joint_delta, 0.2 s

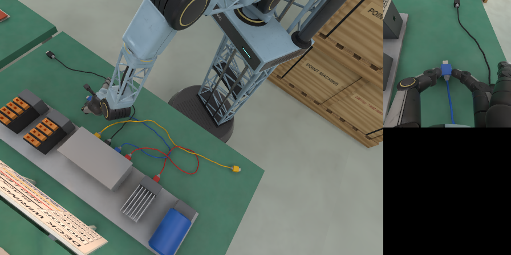R joints -15 68 -8 96 107 -39 58, 755 -84 892, 19 -67 -71, -93 -35 8, 20, tips 0 -24 175, 30 117 164, 0 19 177, -30 115 165. Torso joints 732. Base. Camera 787 493 1825, -37 -25 -90, -84 50 21

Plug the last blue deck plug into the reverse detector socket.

R502485504510504494491486t500508498i500492506m500489497r500493505 B500500500
